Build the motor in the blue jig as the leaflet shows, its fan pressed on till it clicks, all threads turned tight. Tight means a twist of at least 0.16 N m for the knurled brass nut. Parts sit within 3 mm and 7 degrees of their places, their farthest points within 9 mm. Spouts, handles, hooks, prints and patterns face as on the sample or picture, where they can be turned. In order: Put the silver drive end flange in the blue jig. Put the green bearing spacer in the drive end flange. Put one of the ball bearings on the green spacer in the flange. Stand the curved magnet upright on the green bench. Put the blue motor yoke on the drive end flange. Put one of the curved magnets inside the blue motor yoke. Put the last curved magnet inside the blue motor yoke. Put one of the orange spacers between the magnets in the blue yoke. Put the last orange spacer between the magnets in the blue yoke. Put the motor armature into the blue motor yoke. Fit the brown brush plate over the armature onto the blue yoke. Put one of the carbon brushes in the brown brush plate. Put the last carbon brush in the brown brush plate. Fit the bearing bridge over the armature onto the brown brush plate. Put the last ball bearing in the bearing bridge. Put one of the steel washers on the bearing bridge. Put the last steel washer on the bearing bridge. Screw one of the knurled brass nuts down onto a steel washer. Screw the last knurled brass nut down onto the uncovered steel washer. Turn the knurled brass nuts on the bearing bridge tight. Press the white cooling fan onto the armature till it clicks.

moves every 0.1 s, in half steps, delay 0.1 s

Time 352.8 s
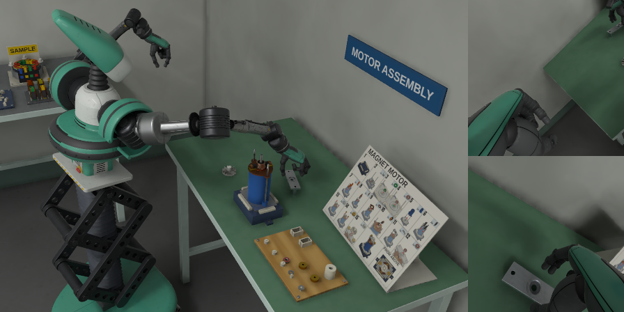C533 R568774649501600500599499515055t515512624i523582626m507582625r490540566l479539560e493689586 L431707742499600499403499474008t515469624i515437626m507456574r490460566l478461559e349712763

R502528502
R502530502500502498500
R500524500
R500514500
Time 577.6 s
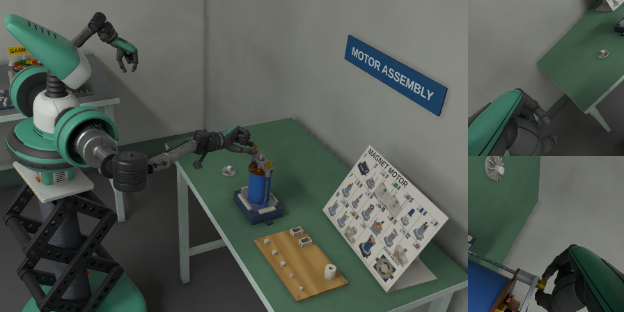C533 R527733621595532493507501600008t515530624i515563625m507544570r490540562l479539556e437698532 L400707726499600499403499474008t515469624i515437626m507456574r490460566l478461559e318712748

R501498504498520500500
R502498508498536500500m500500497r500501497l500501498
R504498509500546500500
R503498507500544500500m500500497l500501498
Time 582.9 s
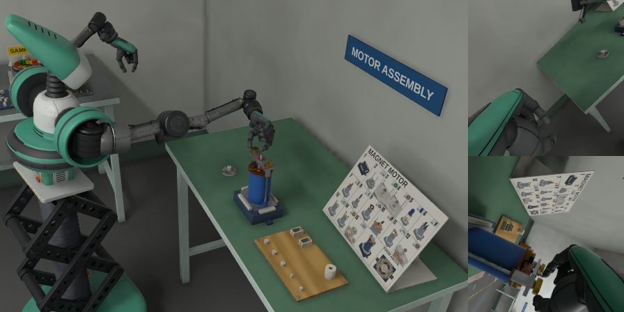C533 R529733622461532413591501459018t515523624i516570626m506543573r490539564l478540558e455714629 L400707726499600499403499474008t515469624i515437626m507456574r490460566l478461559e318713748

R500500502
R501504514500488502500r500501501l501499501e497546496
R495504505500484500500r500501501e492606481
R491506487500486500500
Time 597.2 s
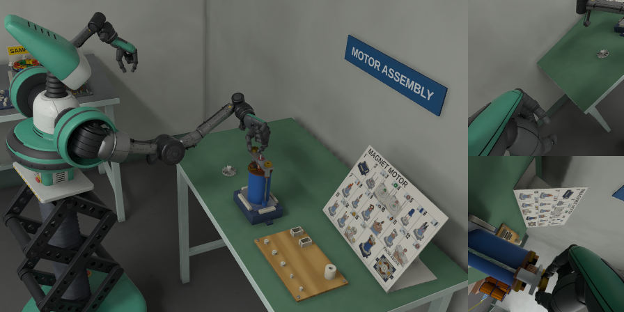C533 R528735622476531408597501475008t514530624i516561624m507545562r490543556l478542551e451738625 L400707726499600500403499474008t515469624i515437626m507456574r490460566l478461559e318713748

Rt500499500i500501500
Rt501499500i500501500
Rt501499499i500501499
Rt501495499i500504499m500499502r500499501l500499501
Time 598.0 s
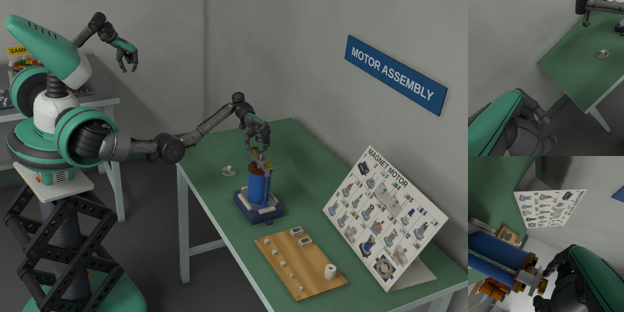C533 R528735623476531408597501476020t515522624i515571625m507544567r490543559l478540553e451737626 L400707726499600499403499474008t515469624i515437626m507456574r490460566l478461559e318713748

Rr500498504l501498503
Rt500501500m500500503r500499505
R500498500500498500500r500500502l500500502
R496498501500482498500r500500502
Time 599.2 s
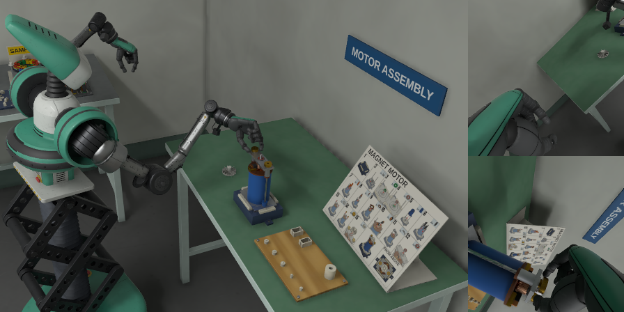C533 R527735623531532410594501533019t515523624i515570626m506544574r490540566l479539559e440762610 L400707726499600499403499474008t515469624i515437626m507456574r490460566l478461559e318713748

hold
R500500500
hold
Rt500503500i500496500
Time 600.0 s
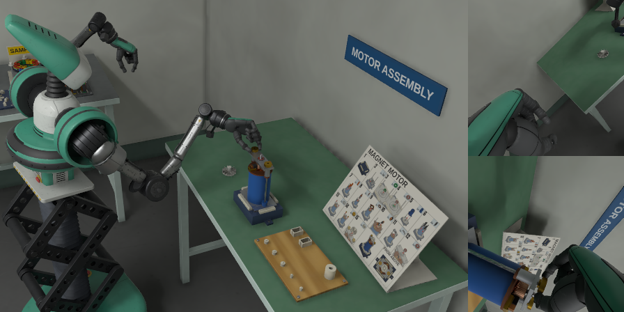C533 R527734623541532414590501543012t515527624i515566626m506544574r490540566l479539559e438765607 L400707726499600499403499474008t515469624i515437626m507456574r490460566l478461559e318713748

Rt501516495i502483494m500500499r500500499l500500499
Rt504531487i506469486m500500497r500500497l501500497
Rt506542478i509459477
Rm500500497r500500497l501501497
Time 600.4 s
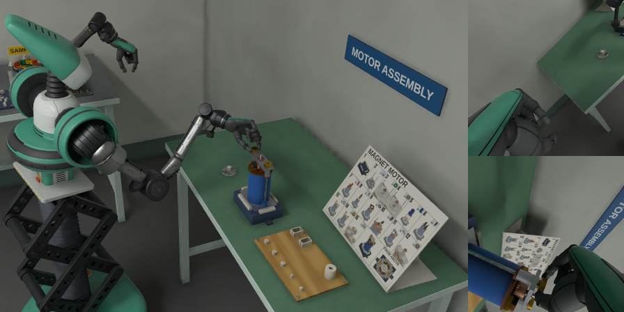C533 R528734624541532414590501543009t515530624i515563625m506544572r490540564l479539557e438765607 L400707726499600499403499474008t515469624i515437626m507456574r490460566l478461559e318713748

Ri509459477m500500497r500500497
Rm500500497r500500497l500500498
Rm500500497r500500497l500500498
hold
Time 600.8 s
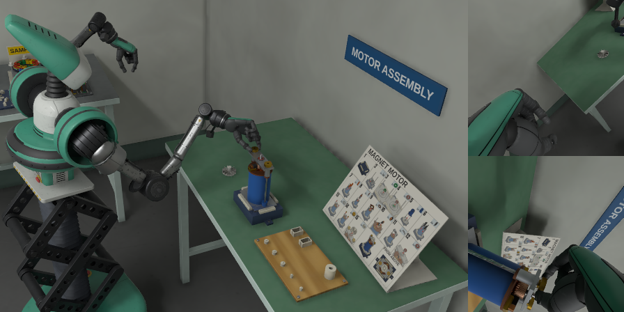C533 R527734623541532415590501544008t515530624i515563625m506544568r491540560l479540554e438765607 L400707726499600499403499474008t515469624i515437626m507456574r490460566l478461559e318713748

R500500502500502498500m500500497r500501497l500501498
R503500504500514500500
R505500503500524500500m500500497l500501498
R503498504500520500500r499501499
hold
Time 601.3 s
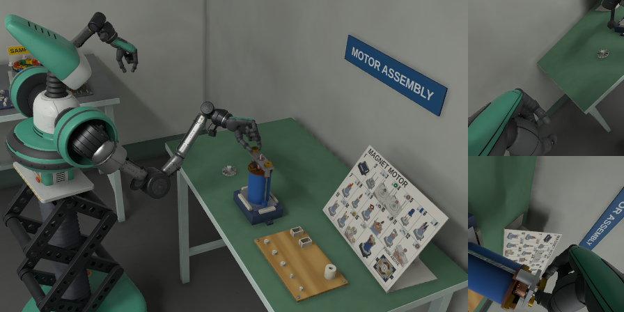C533 R528734623534532411593501536008t515530624i515563625m506544565r491541558l479541552e439763610 L400707726499600499403499474008t515469624i515437626m507456574r490460566l478461559e318713748

hold
Rt506542478m500501499r500501499l500501499
R502500498
R504500497500506500500e511490496
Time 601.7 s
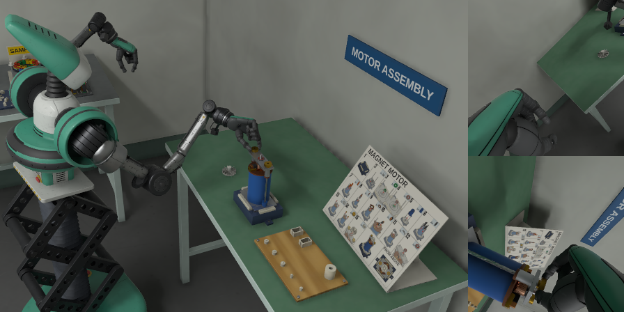C533 R527734624530531410595501532008t515531624i515563625m506545563r490542557l478541551e440762611 L400707726499600499403499474008t515469624i515437626m507456574r490460566l478461559e318713748

R506500497500518500500e521476504
R507500497500522500500
R506500497500514500500
hold
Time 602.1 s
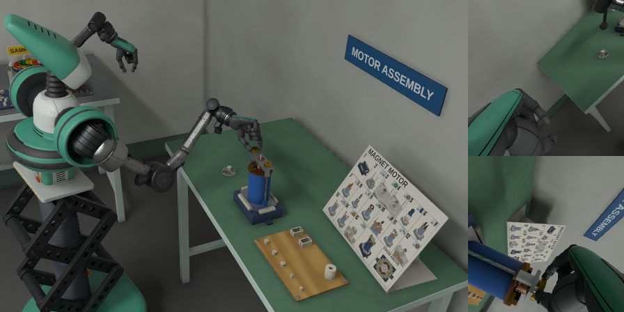C533 R528734624522531408597501523008t515531624i515563625m507545563r490542556l478542550e443758612 L400707726499600499403499474008t515469624i515437626m507456574r490460566l478461559e318712748

hold
Rt504534485i507466483r500501500
Rt501514496i502486496
Rt500499500i500501500r500499500
Rr500499500
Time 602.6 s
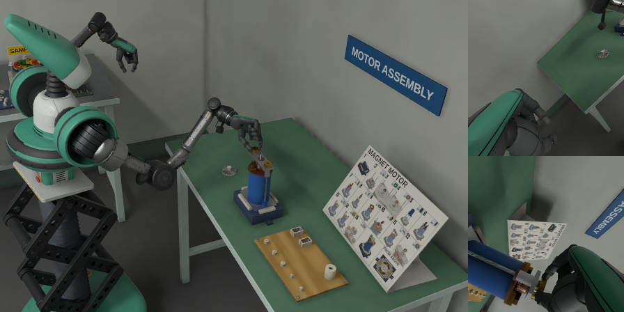C533 R528734624520531407598500521010t515529624i515563625m507545563r490543556l478542550e443758613 L400707726499600499403499474008t515469624i515437626m507456574r490460566l478461559e318712748

Rt500500499i500502500
Rt500500499i500502500
Rt500496500i500505500m500500501r500500501l500500501
Rt500494500i500506500m500498504r500500503l500498503
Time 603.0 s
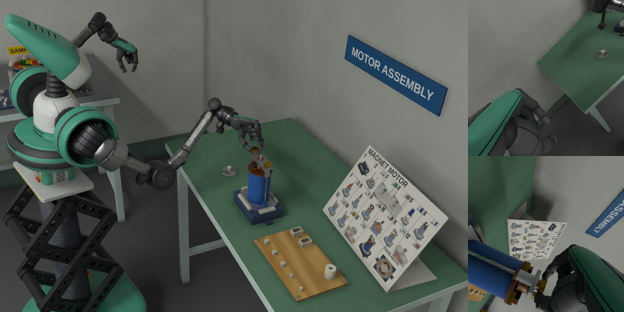C533 R528734623520531407598500521014t515527624i515566625m507545563r490542556l478542550e443758613 L400707726499600499403499474008t515469624i515437626m507456574r490460566l478461559e318712748

Ri500504500m500498507r500499503l501497504
Rt500499500i500501500m500498508r500499506l500499503
Ri500499500m500500506l500500502
Rm500501504r500499504l500500502
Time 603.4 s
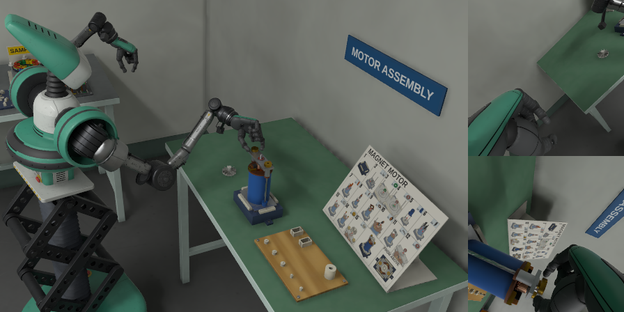C533 R528734623520531407598501521019t515522624i515571625m507543571r490541562l478540554e443758612 L400707726499600499403499474008t515469624i515437626m507456574r490460566l478461559e318712748

Rm500500502r500500502
Rm500500502r500500502l500500502
Rr500500502
Rt500501500i500498500l501499503
Rt500504500i500495500
R499498496i500495500
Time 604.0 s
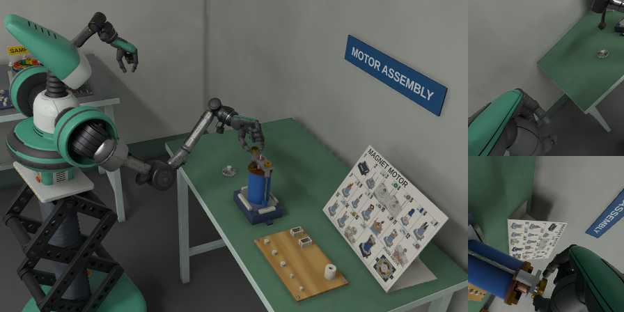C533 R528734623520531407598501521017t515524624i515569626m507543574r490540566l479539559e443758612 L400707726499600499403499474008t515469624i515437626m507456574r490460566l478461559e318712748

R499498496498500502500t500503501i500495500
R500500498t500503501i500495500
Rt500504500i500499500
Rt500502499i500498499
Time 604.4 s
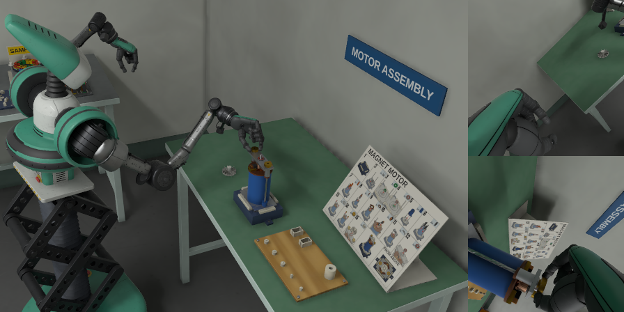C533 R528734623519531407598502521012t515527625i515565626m507543574r490540566l479539559e443758612 L400707726499600499403499474008t515469624i515437626m507456574r490460566l478461559e318712748

Rt502516495i503483494m500500498r500500499l500501499
Rt504531488i506468486m500500497r500500497l500500498
Rt505542479i508458477m500500497l501500497
Ri508460477m500500497r500500497l501500497
Rm500500497r500500497
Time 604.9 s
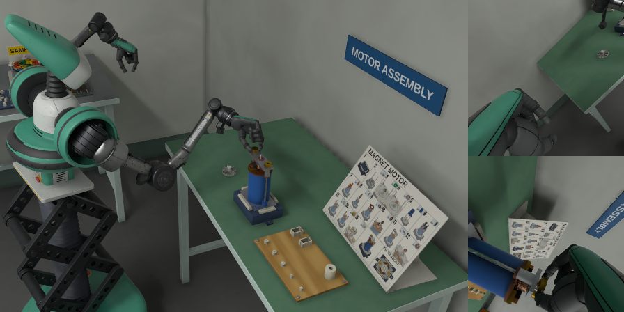C533 R528734623519531407598502521008t515530624i515562625m507543572r490540564l479539557e443758612 L400707726499600499403499474008t515469624i515437626m507456574r490460566l478461559e318712748

Rm500500497r500500497l500500498
Ri508460477m500500497r500500497l500500498
hold
Rm500500497r500501497l500501498
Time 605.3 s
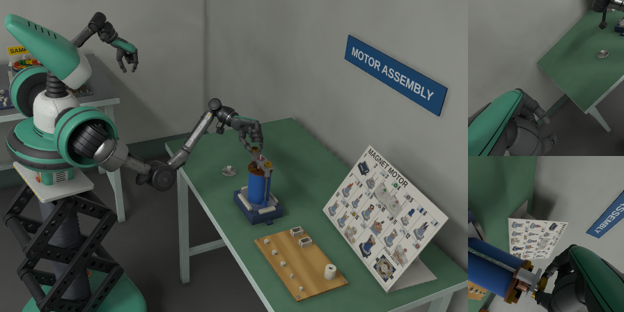C533 R528734622519531407598501521007t515530624i516562625m507543568r491540560l479539554e443758612 L400707726499600499403499474008t515469624i515437626m507456574r490460566l478461559e318712748

hold
Rt506540479m500500497l500501498
Rm500501498r499501499l500501499
hold
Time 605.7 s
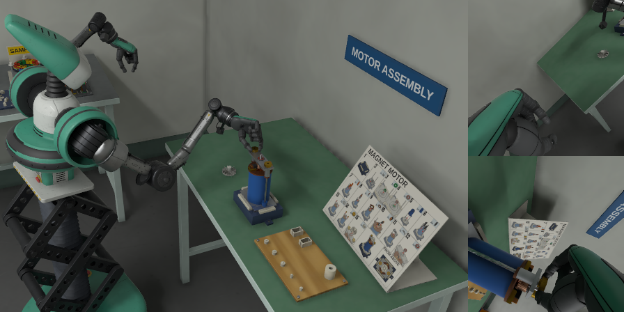C533 R528734622519531407598501521007t515531624i516562625m507544564r491541557l479540552e443758612 L400707726499600499403499474008t515469624i515437626m507456574r490460566l478461559e318712748

hold
R498500509m500501499r500501499l500501499
R496500511
hold
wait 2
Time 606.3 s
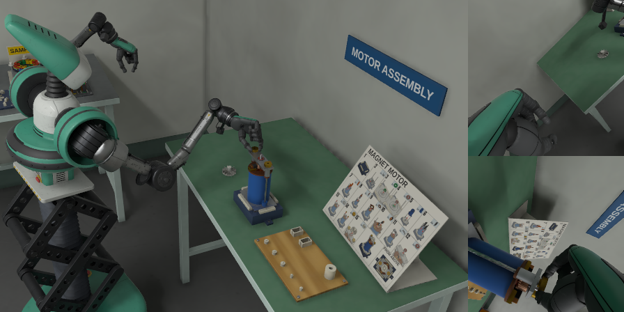C533 R528734623519531407598502521008t515531624i515562625m507545563r490542556l478542551e443758612 L400707726499600500403499474008t515469624i515437626m507456574r490460566l478461559e318712748

R496498511
R496498513
hold
hold
R495498515
R495498517
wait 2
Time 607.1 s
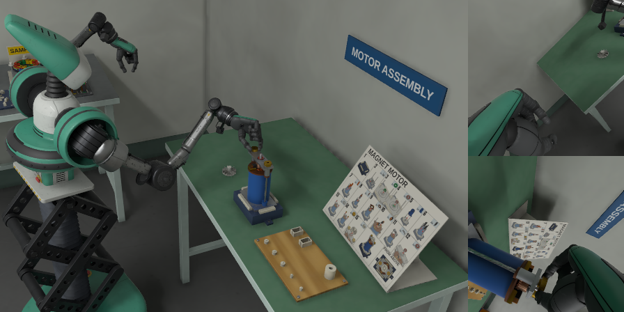C533 R528734623519531407598502521008t515530624i515562625m507545563r490542556l478542551e443757613 L400707726499600500403499474008t515469624i515437626m507456574r490460566l478461559e318712748

hold
R498500509
R499500504
hold
R498498509
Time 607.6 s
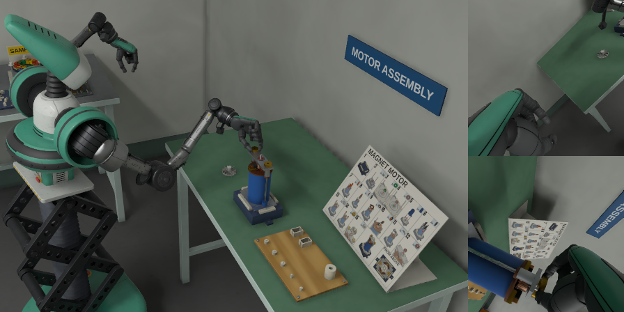C533 R528734623519531407598501521008t515530624i515562625m507545563r490542556l478542551e443758612 L400707726499600500403499474008t515469624i515437626m507456574r490460566l478461559e318712748

hold
hold
R498500511500508500500
R500500510500516500500
R500498510500512500500
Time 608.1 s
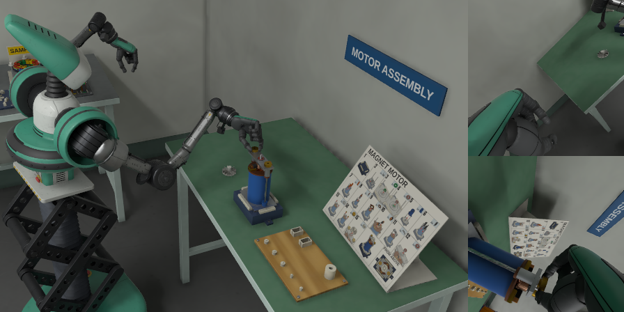C533 R528734623516531406599501517008t515530624i515562625m507545563r490542556l478542551e444757613 L400707726499600500403499474008t515469624i515437626m507456574r490460566l478461559e318712748

hold
hold
R498500511500508500500
R500500510500514500500
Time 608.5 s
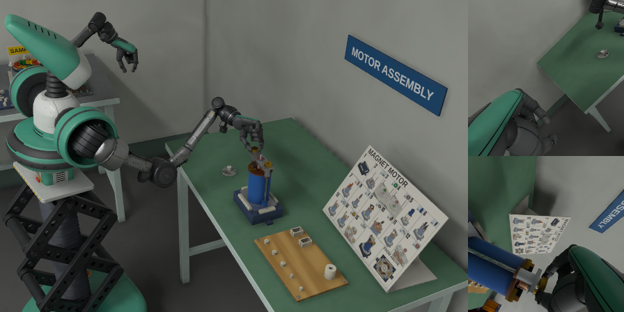C533 R528734622512531406599501513008t514530624i516562625m507545563r490542556l478542551e445755614 L400707726499600500403499474008t515469624i515437626m507456574r490460566l478461559e318712748

R500498510500512500500
hold
R497500507
hold
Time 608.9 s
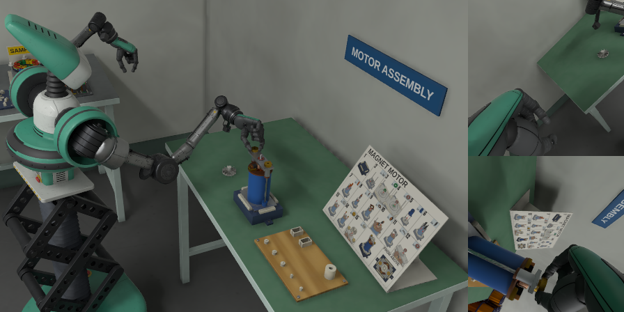C533 R528734623506531405600501507009t515530624i516563625m507545563r490542556l478542551e446753617 L400707726499600499403499474008t515469624i515437626m507456574r490460566l478461559e318712748

R497500507500502502500
R501500506500510502500
R503498504500518500500
hold
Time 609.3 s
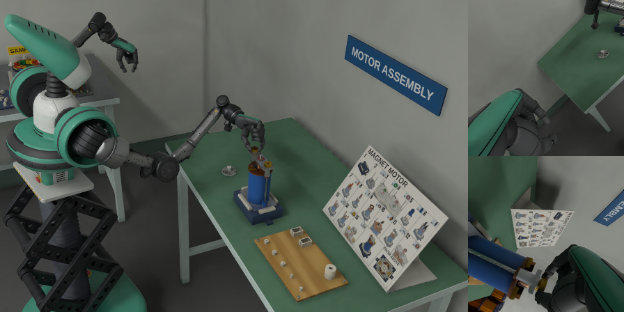C533 R528734623502531405600501502009t515530624i516563625m507545563r490542556l478542551e446752617 L400707726499600499403499474008t515469624i515437626m507456574r490460566l478461559e318712748

R499500504500506500500
hold
hold
R500500502500510500500
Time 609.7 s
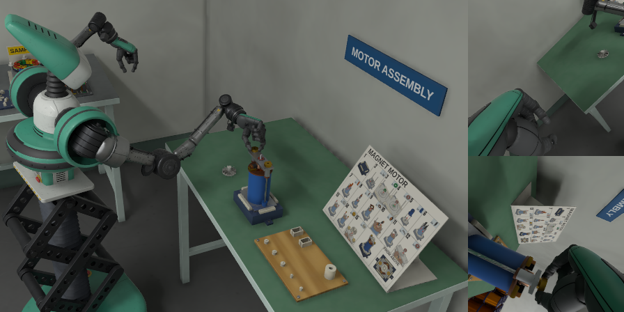C533 R528734623498531405600501498009t515530624i516563625m507545563r490542556l478542551e447749619 L400707726499600499403499474008t515469624i515437626m507456574r490460566l478461559e318712748

R502500502500518500500
R500498502500514502500t508541479r500501500
hold
R498500502
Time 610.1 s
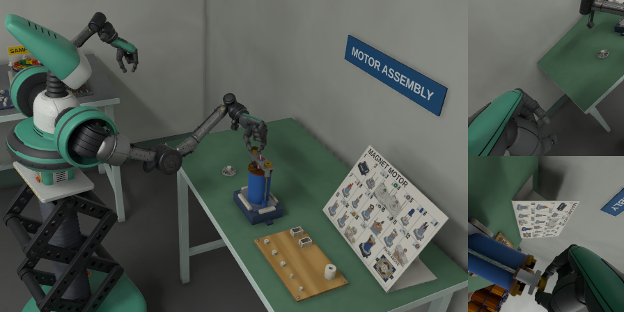C533 R528734623491531405600501490009t515530624i516562625m507545563r490543556l478542551e448746621 L400707726499600499403499474008t515469624i515437626m507456574r490460566l478461559e318712748

R498500502500502500500
hold
R498500502500504500500
R502500502500514500500
R502500502500524500500
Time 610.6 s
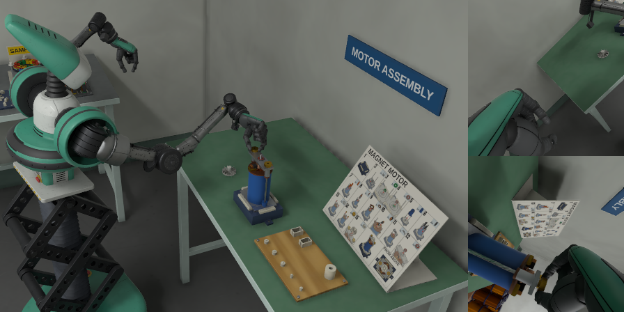C533 R528734623489531406599501489009t515530624i516562625m507545563r490543556l478542551e449745621 L400707726499600499403499474008t515469624i515437626m507456574r490460566l478461559e318712748

Rt508542478i508462479
R500500502500508502500
R498500500
R498500500500502500500
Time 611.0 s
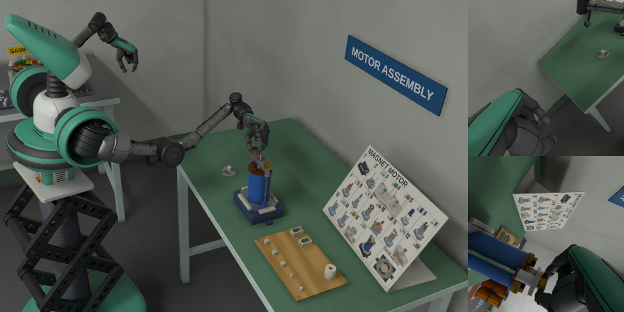C533 R528734623480531407598501480009t515529624i515562625m507545563r490543556l478542551e450740624 L400707726499600499403499474008t515469624i515437626m507456574r490460566l478461559e318712748

hold
R498500500500504500500
R500500500500514500500
R502500500500522500500
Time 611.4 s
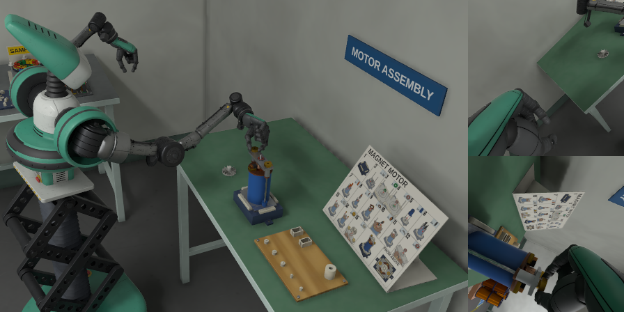C533 R528735623479531407598501478009t515529624i515562625m507545563r490543556l478542551e450740624 L400707726499600499403499474008t515469624i515437626m507456574r490460566l478461559e318712748

R502498500500518500500
hold
hold
hold
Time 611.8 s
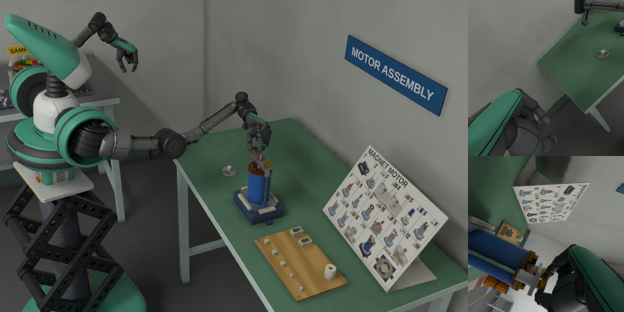C533 R528735623471531410595501470009t515529624i515562625m507545563r490543556l478542551e452733626 L400707726499600499403499474008t515469624i515437626m507456574r490460566l478461559e318712748

R502500500500512500500
R504500499500522500500
R502498500500520500500
hold
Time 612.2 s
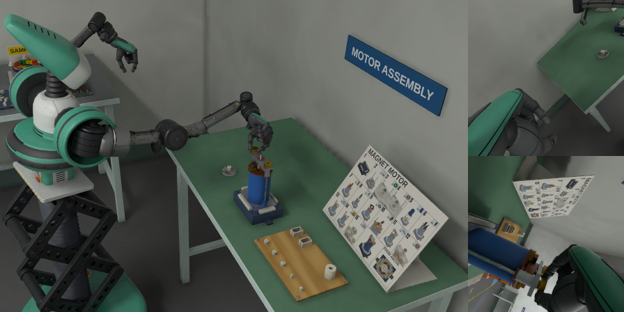C533 R529735623463531412592501462010t515528624i516561624m507545563r490543556l478542551e454725628 L400707726499600499403499474008t515469624i515437626m507456574r490460566l478461559e318712748

R498498500500504500500
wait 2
Rt508542479i507465482
Rt504522493i503482493
Rt499500500i500499500
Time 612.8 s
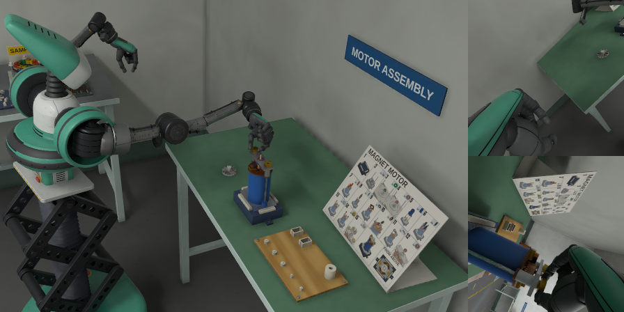C533 R529735623462531413592501460010t515528624i516561624m507545563r490543556l478542551e454719630 L400707726499600499403499474008t515469624i515437626m507456574r490460566l478461559e318712748

Rt500499500i500501500
Rt500499499i500501500
Rt500499500i500502500
Rt500498500i500502500
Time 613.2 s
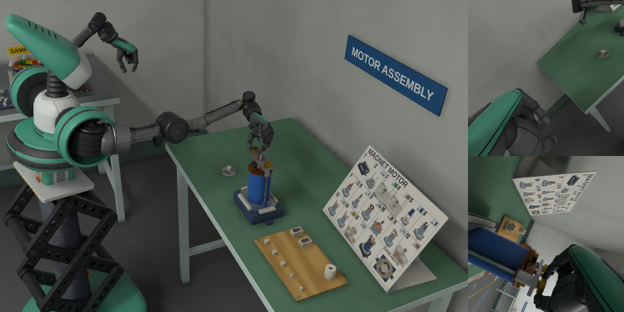C533 R529735623461531413591501459014t515525624i515564625m507545563r490543556l478542551e454718630 L400707726499600499403499474008t515469624i515437626m507456574r490460566l478461559e318712748

Rt501495500i500507500m500499505r500500503l500499501
Rt501497499i500508500m500499506r500499504l501498505
R500500500t501499500i500505501m499500506r500496505l500498504
Rt500501500i500500501m499500506r500498505l501498504
